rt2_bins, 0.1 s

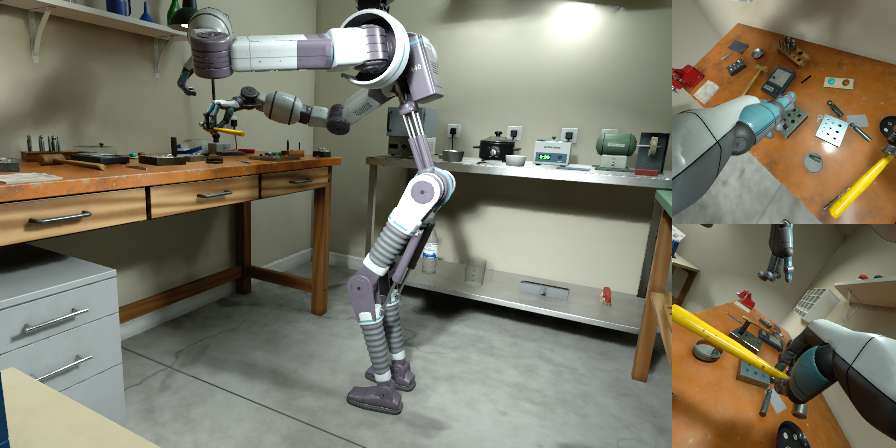R 862 4 1041, 17 46 -87, 18 86 49, 10, tips 22 42 153, 34 73 155, 8 72 154. L 719 214 1180, -7 -39 -92, -52 -77 36, 0, tips 84 -118 98, 33 -101 129, 7 -105 138. Base. Camera -544 1629 1069, 43 -88 -21, -90 -44 4

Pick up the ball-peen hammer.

0 128 131 131 140 126 121 255 128 128 128 128 128 128 128 128 128 128 128 128 128 128 128 255 128 128 128 128 128 128 128 128 128 128 128 128
